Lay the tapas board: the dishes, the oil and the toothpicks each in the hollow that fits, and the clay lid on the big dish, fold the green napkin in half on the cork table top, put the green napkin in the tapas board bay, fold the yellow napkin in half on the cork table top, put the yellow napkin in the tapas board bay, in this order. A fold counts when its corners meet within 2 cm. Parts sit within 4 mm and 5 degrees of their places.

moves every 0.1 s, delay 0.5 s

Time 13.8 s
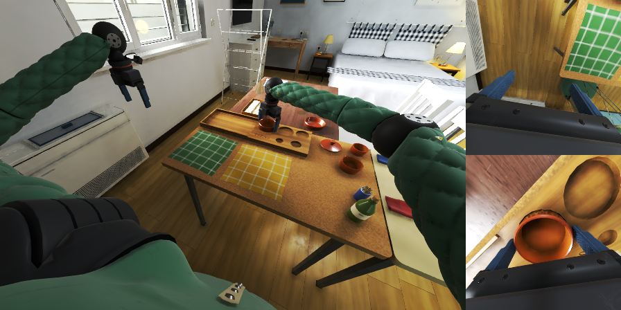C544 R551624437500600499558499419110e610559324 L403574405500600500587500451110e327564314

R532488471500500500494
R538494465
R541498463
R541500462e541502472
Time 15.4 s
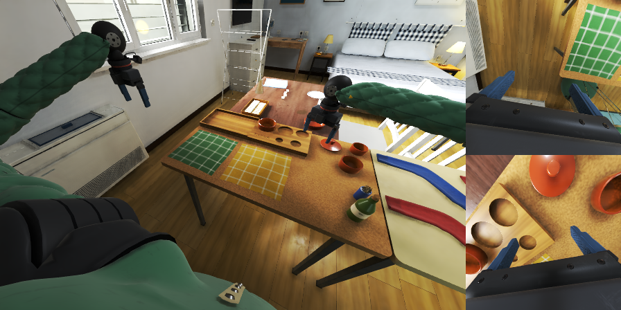C544 R600609392500600500559500419104e662549284 L402573405500600500587500451110e327564315

R533507469
R524510478
R514511487
R506508494
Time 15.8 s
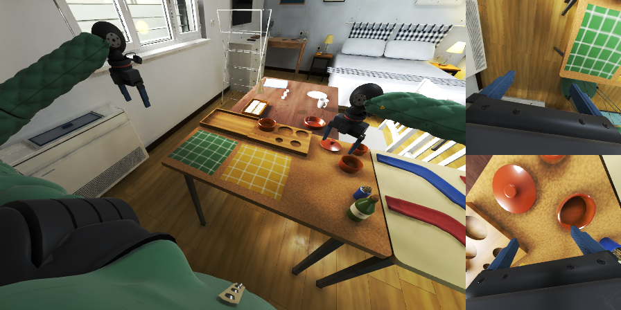C544 R615611378500600500559500419104e674550266 L402573405500600500587500451110e326564315

R501504498
hold
hold
hold
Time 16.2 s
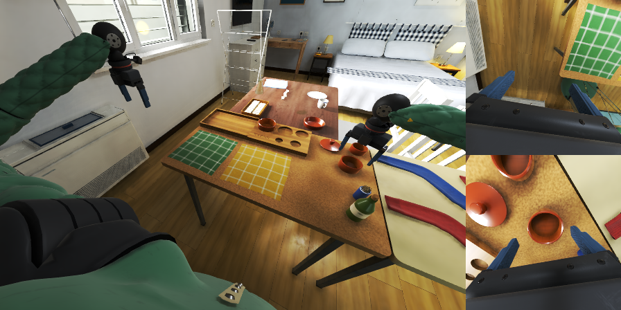C544 R630615365500600500559500419104e681552250 L402574406500600500587500451110e326564315

R500505499
R499511499
R500516499
R500517499
R500514499
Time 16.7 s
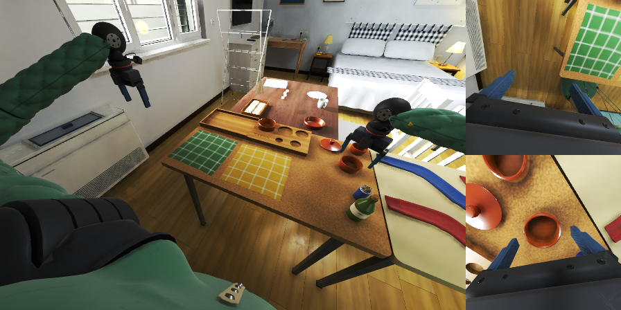C544 R631617364500600500559500419104e682553248 L402574406500600500587500451110e326564315

R500511499
hold
R500500499
R500498499500500500460
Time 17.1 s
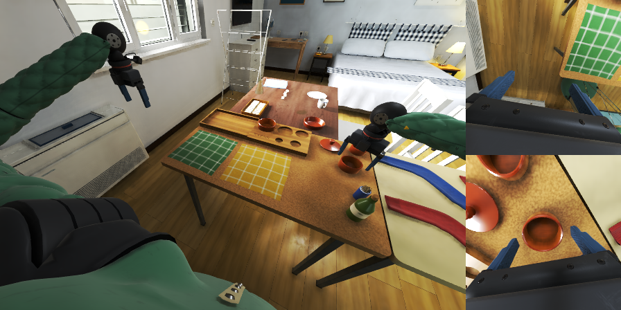C544 R631621364500600500559499419104e682555249 L402574406500600500587500451110e326564315

R500499499500500500460
R501499499500500500460
R501499499500500500490
R500499499501500500490
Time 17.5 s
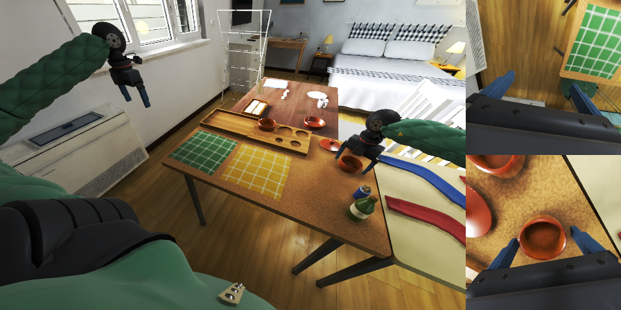C544 R630627364500600500559499419104e682558249 L402574406500600500587500451110e326564315

R500499499501500500490
hold
hold
hold
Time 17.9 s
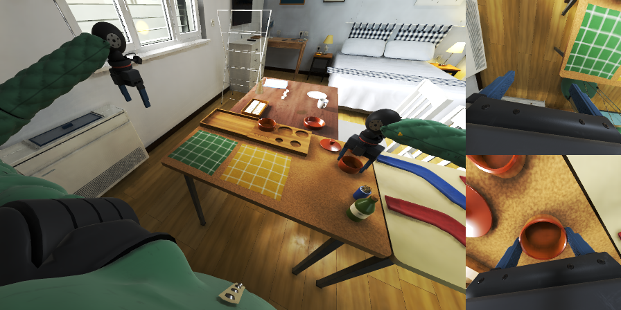C544 R630627364500600499559499419082e682558249 L402574406500600500587500451110e326564315

hold
R498491501e497494508
R495482505e496493510
R485479516500501500500e490493524
R475481527
R468487534500502500500
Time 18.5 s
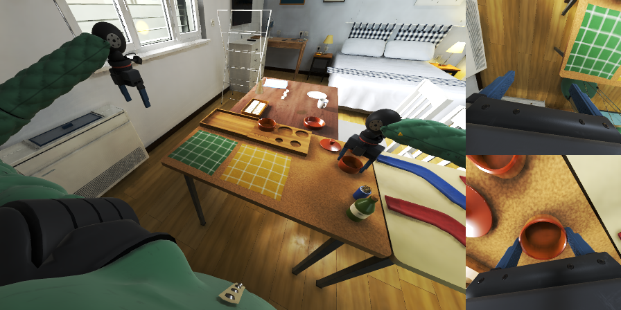C544 R630627364500600500559499419082e682558249 L402574406500600500587500451110e326564315

R466488538500503500500
R466492538500504500500
R466492537501504500500
R466492537501504500500
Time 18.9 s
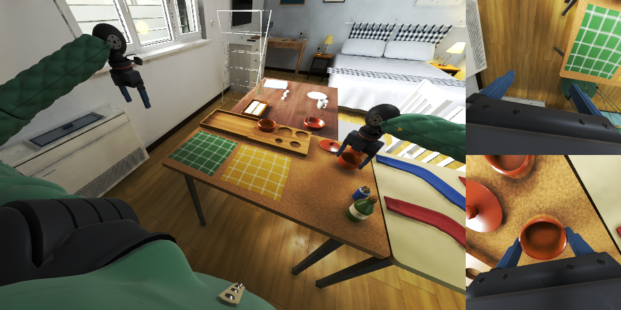C544 R629623366500600500558500419082e680555253 L402575406500600500587500451110e326565315

R466492538501504500500
R465492539501504500500e463498545
R465493537501504500500e462497543
R465492537501504500500
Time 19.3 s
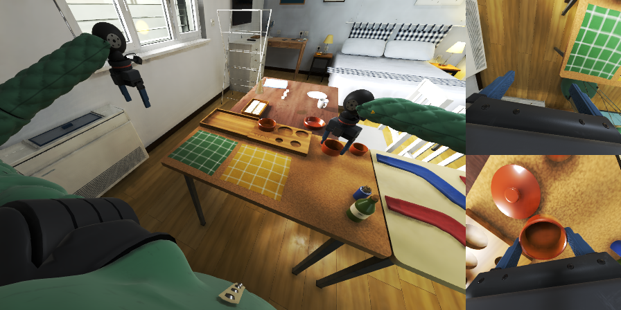C544 R613617384500600499555499416082e671553272 L402574405500600500587500451110e327564315

R466493538501504500500
R467494538501503500500
R468497535501502500500
R475502526
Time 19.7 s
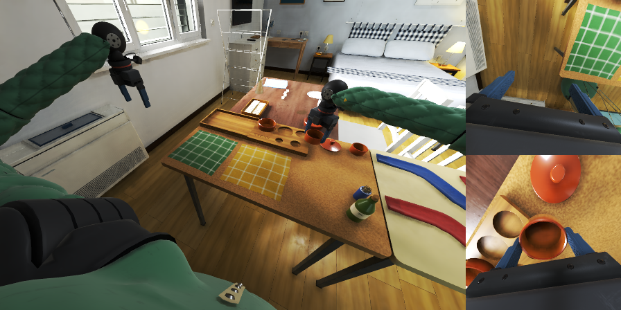C544 R600615399500600499550499413082e658552289 L402574405500600500587500451110e327564315

R484507517
R494507507
R499504501500500500500
R501501499
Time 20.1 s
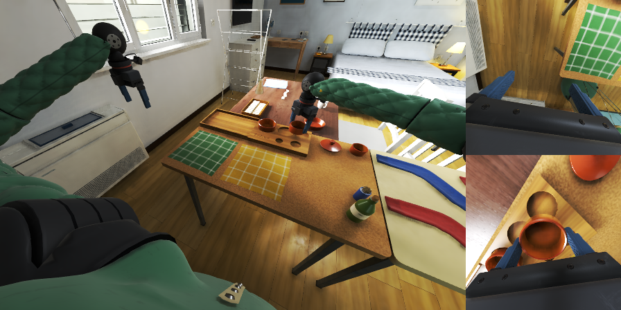C544 R585613416500600499545500411082e641552305 L402574405500600500587500451110e327564314

hold
hold
hold
R500505498
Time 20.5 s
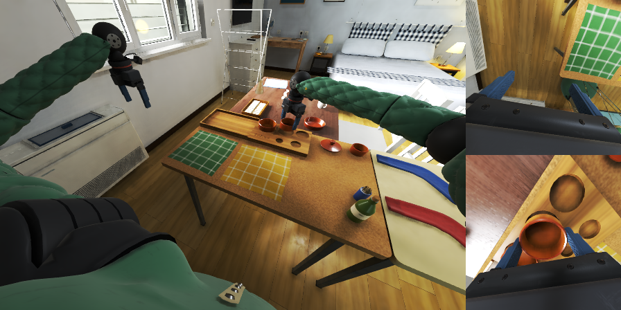C544 R576615427500600500544500410082e632554312 L403574405500600500587500451110e327564314

R499512498
R500513499
R500510499
R500508498
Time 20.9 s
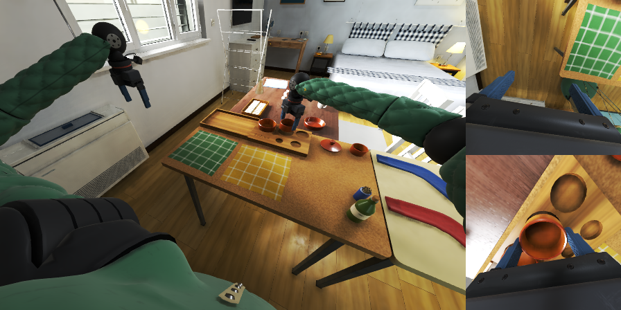C544 R576616427500600500544500410082e631554313 L402574405500600500587500451110e327564314

R500507498
R501504499
hold
hold
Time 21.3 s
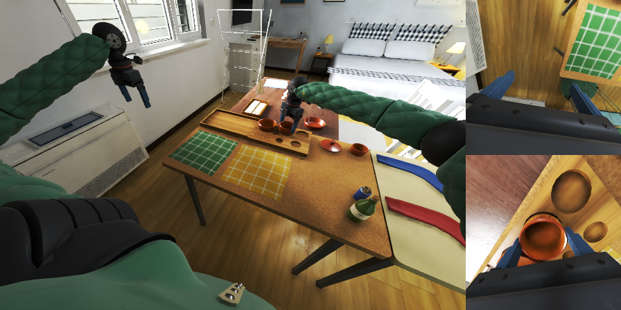C544 R575621427500600500544500410082e631556313 L402574405500600500587500451110e327564314

hold
R501500499501500500513
hold
hold
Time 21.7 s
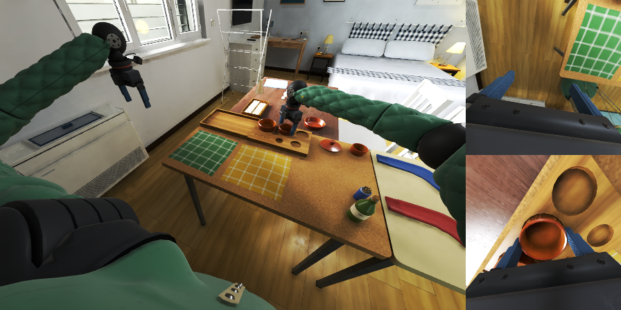C544 R575624427500600499544499410082e631558313 L402574405500600500587500451110e327564314

R500500499500500500500
hold
hold
R501492498
R501483498
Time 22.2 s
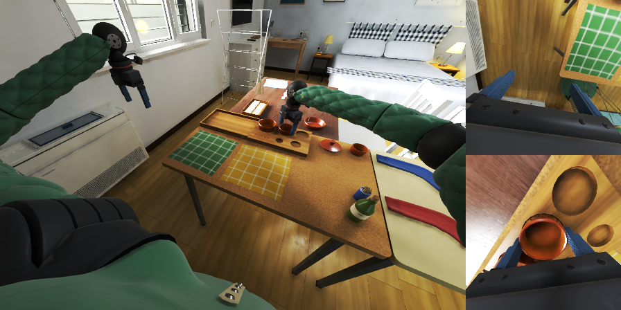C544 R575624427500600500544500410082e631558313 L403574405500600500587500451110e327564314

R501474498
R501467498
R509468495
R522477489
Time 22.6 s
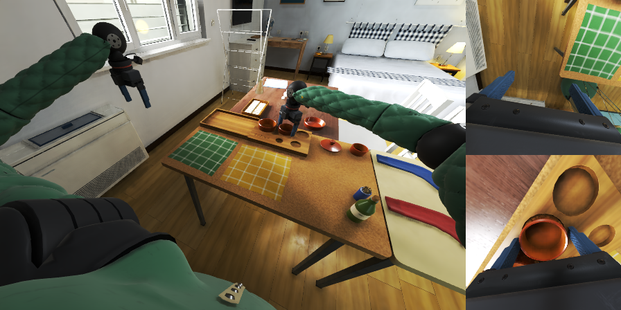C544 R575625427500600499544499410095e631558313 L402574405500600500587500451110e327564314

R535488482500500500493
R544494479
R546498478
R546500477
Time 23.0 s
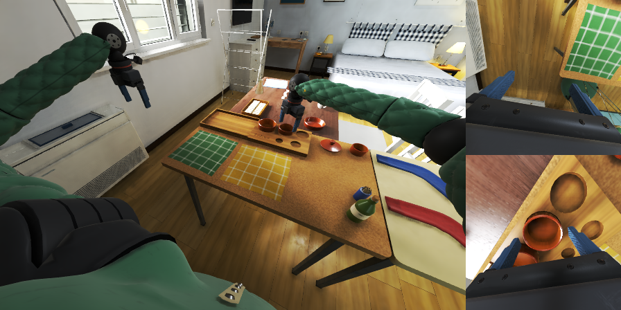C544 R576615427500600500544500410095e631553312 L402574405500600500587500451110e327564314

R546501477
R546501477
R547501477
R547501477
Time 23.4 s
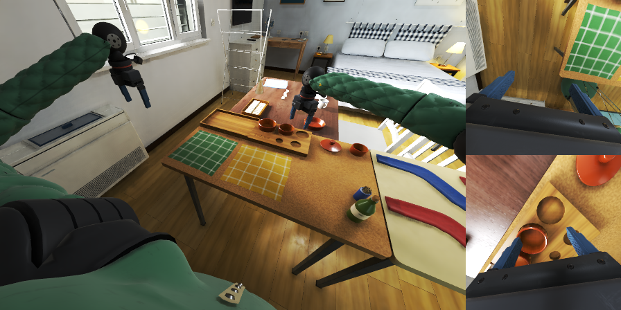C544 R589609421500600500544500410088e642550305 L403574405500600500587500451110e327564314

R546502478
R546502478e516501480
R547501477
R546501477
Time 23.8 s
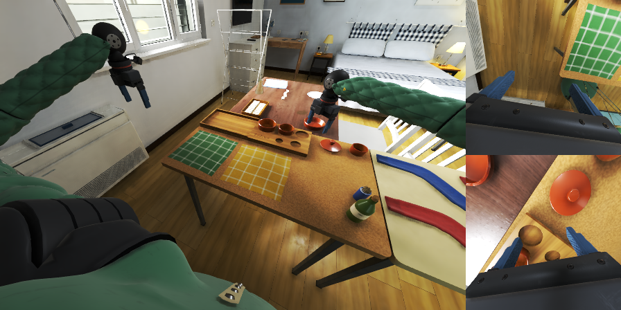C544 R609610411500600500544500410088e655551292 L402574405500600500587500451110e327564314

R546503477
R544505478
R537507482
R524510487
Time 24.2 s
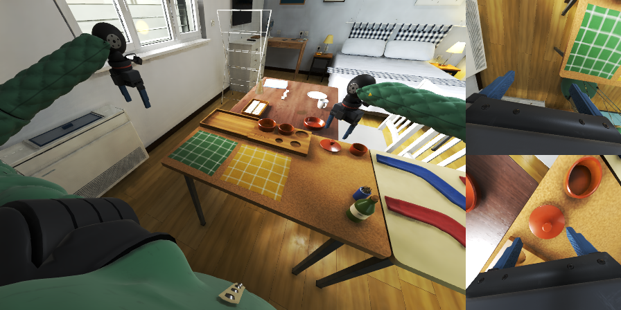C544 R626611403500600500544500410088e665551280 L402574405500600500587500451110e326565314

R513510492
R505507497
R501503499
R500501499
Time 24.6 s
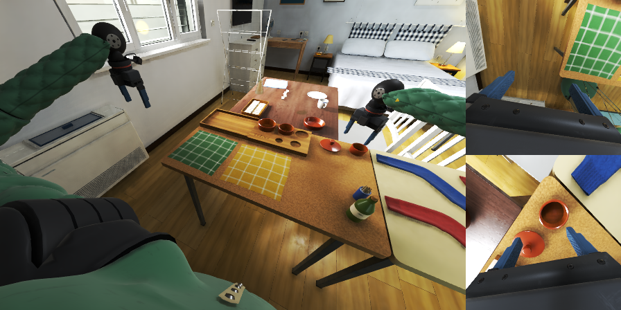C544 R648613393500600500544500410088e673552268 L402574405500600500587500451110e326564315

hold
hold
hold
hold
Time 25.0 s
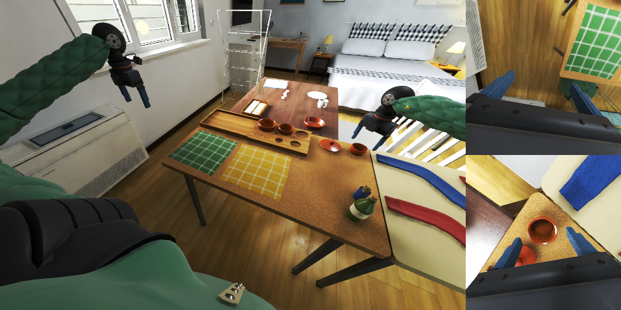C544 R655617389500600500544500410088e675554264 L402574405500600500587500451110e326564315

hold
R499498499
hold
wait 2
R500505500
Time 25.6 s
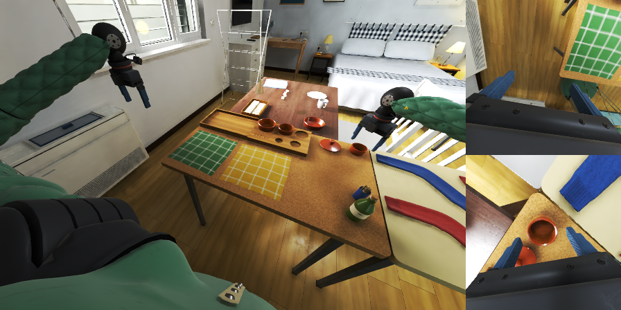C544 R655618389500600500544500410088e675555264 L402574405500600500587500451110e326564315

R499511500
R499515500
R500516499
R500514499
R500510499
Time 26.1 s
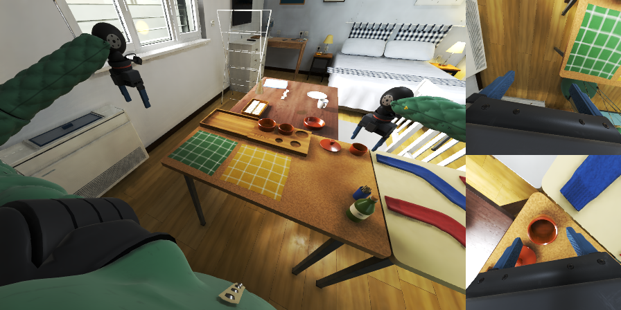C544 R655618389500600500544500410088e675554264 L402574405500600500587500451110e326564315

R500504499
hold
hold
R501499499500500500460
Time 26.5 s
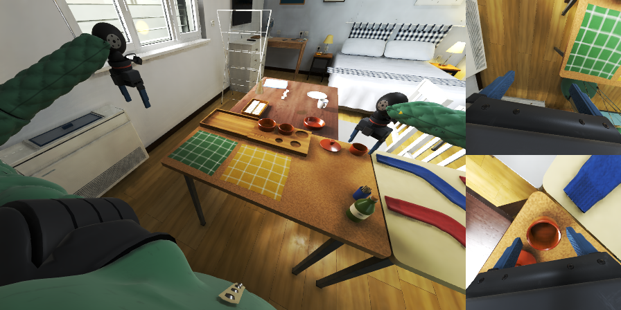C544 R655624390500600499544499410088e675558265 L402574405500600500587500451110e326564315

R501499499500500500460
R500499499500500500460
R500499499500500500460
R500499499500500500490
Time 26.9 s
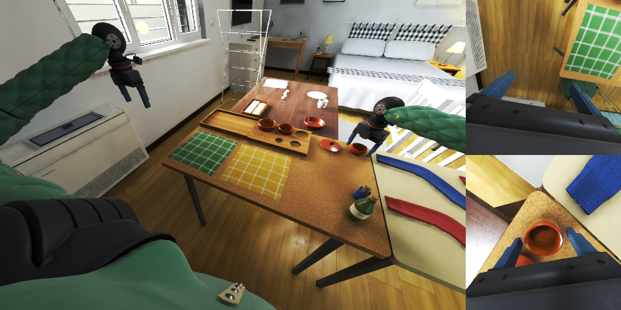C544 R655627390500600500544500410088e674559265 L402574405500600500587500451110e326564315

R500499498501500500490
R500499498501500500490
hold
R500499499
hold
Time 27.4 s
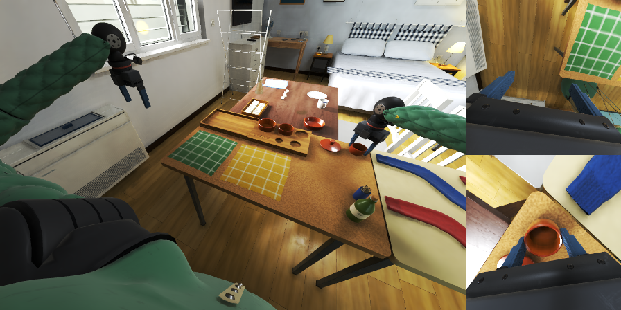C544 R655627390500600499544499410067e674559265 L402574405500600500587500451110e326564315

hold
hold
hold
R500489499
R497479500
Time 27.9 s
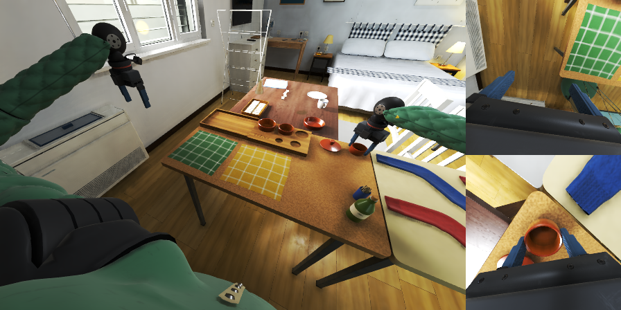C544 R655627390501600500544500410066e674559265 L402574405500600500587500451110e326564315

R488469505e493485514
R477467510500501500500
R465472516500502500500
R458483520499502501500
R455492522500502501500
R455495522500502500500
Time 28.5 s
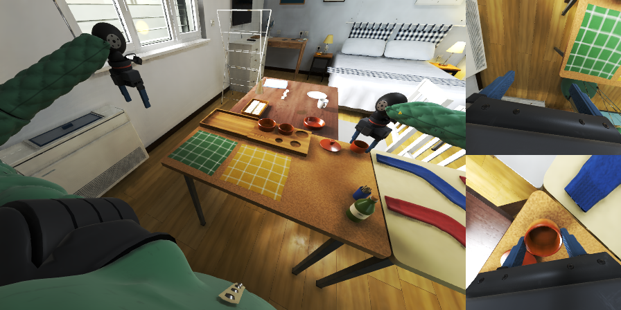C544 R654622390500600500544500410066e674557265 L402574405500600500587500451110e326564315

R454497521500502500500
R455496521501503500500
R453497521501503500500
R454498521
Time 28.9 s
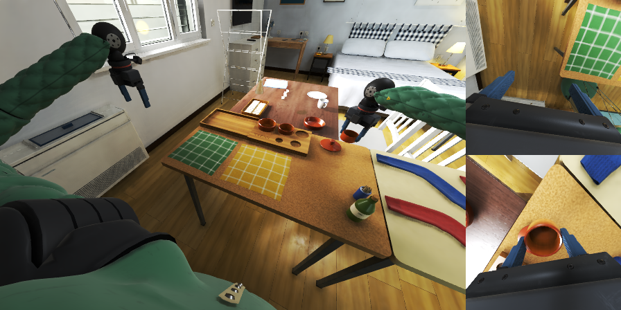C544 R641612397500600499542500409066e670551274 L402574405500600500587500451110e326564315

R455500521500501500500
R460502519
R469505514501501500500
R480508508
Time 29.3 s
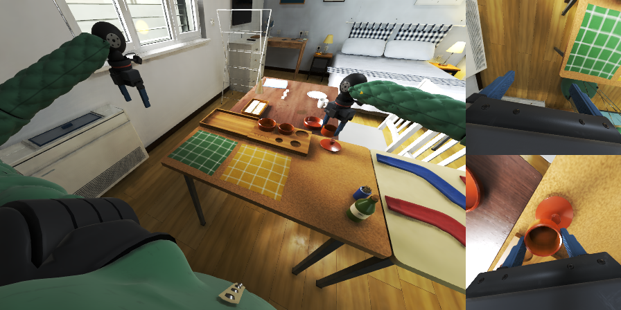C544 R618611408500600500538500407067e660551286 L402574405500600500587500451110e326564314

R492507503
R498505500
hold
hold
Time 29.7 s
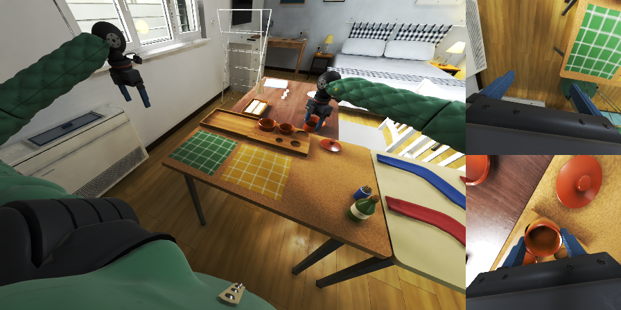C544 R600612417500600499536499407067e649552299 L402574405500600500587500451110e327564314

hold
R499506499
R499514499
R499515499
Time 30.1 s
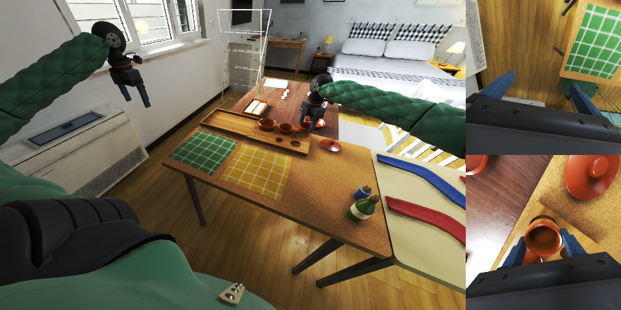C544 R596616419500600500536500407066e645554302 L402574405500600500587500451110e327564314

R500510499
R500509498
R500508498
R500507498
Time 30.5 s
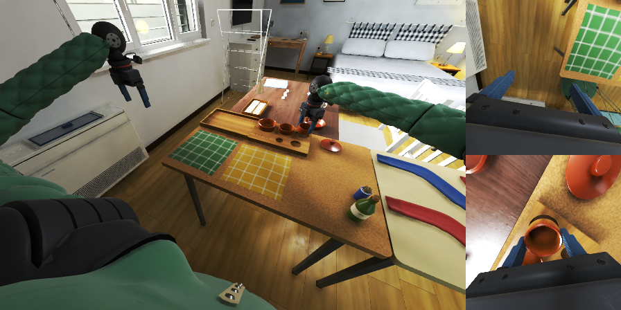C544 R596618419500600500536500407066e645555302 L402574405500600500587500451110e327564314

R500507498
hold
hold
R499500498
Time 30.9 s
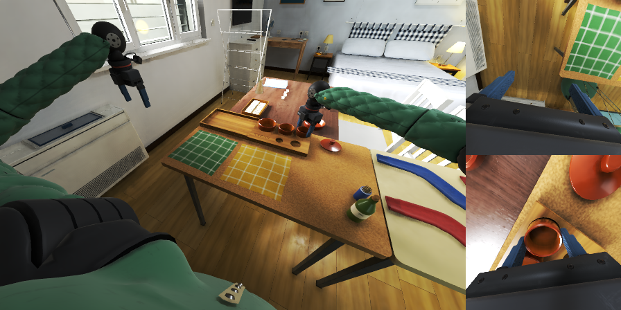C544 R596622420500600501535501407067e645557302 L402574405500600500587500451110e327564315

R499493498
R499487498
R500484498e495492504
R500488497
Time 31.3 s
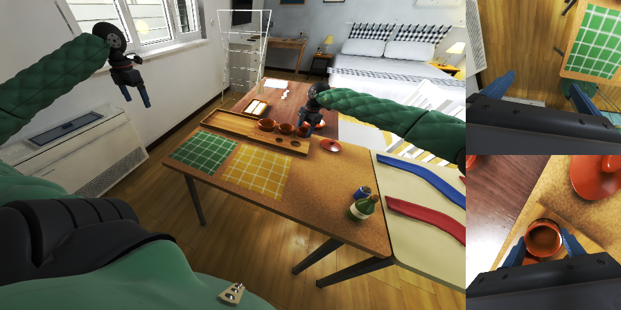C544 R596623420499600501535501407067e645558302 L402574405500600500587500451110e327564315

R500492498
R501496499
hold
hold
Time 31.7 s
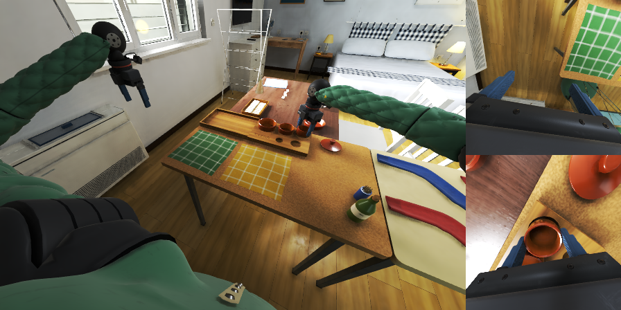C544 R596620419500600500536500407067e645556302 L402574405500600500587500451110e327564314

hold
R501502499501500496500
R502507499503500493500
R501509498502500495500
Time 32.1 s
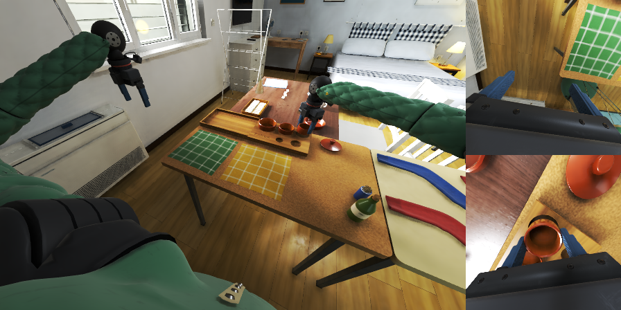C544 R596617419500600500536500407067e645554302 L402573405500600500587500451110e327564315

R501509498
R501508499
R501507499
R500503499
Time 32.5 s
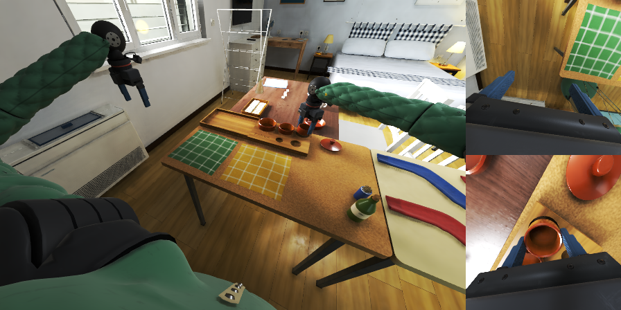C544 R596619420504600501536500407067e645553302 L402573405500600500587500451110e327564315

hold
hold
hold
R500500499501500500512
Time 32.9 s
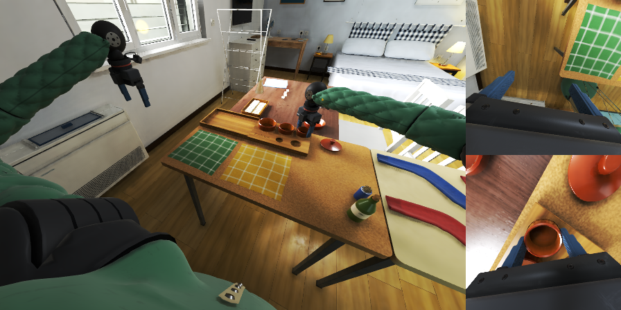C544 R596623419507600502536499407067e644555302 L402573405500600500587500451110e327564315

hold
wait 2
R501493498
R501482498
R501471497
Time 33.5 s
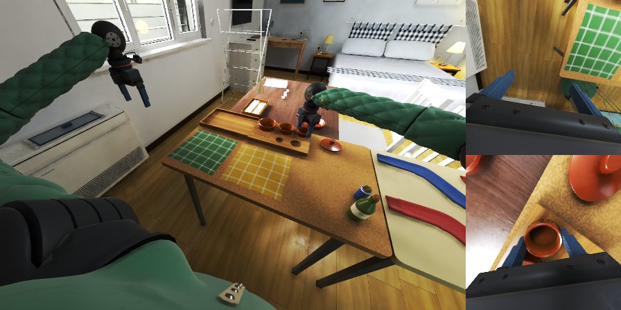C544 R596623420507600502536499407067e644555303 L402573405500600500587500451110e327564315

R500464494
R501467483500500500491
R504474467
R506481453
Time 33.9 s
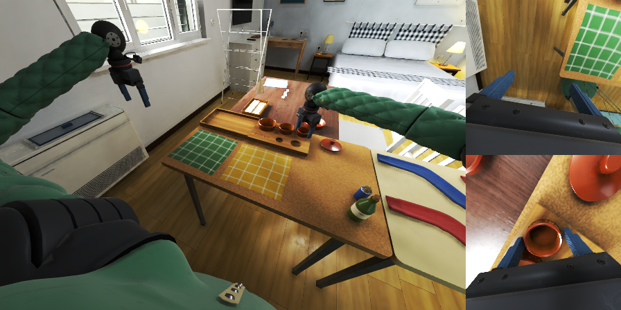C544 R596622419507600503536500407079e645555302 L402573405500600500587500451110e327564315

R506486447499500501500
R506489444
R506490444499500502500
R505490444
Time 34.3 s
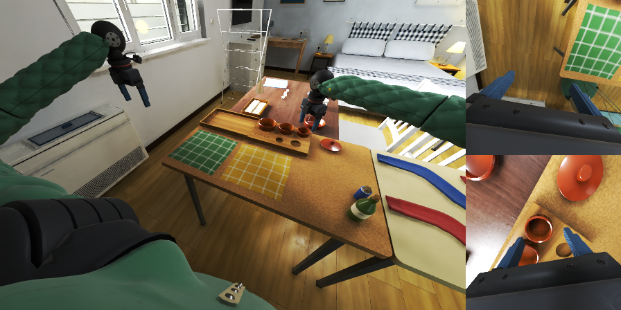C544 R597609414507600503536500407079e648548300 L402573405500600500587500451110e327564314

R505491445499500502500
R505491445e521497467
R506491445498500502500e519496467
R506491444
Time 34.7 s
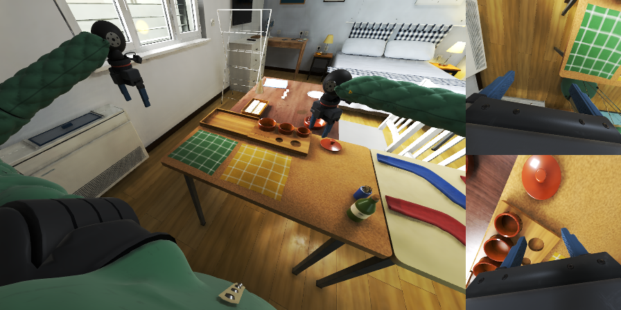C544 R599604392506600503536500407070e661545285 L402573405500600500587500451110e327564315

R506491443
R505490443499500502500
R505490443
R506491445499500502500e514497459
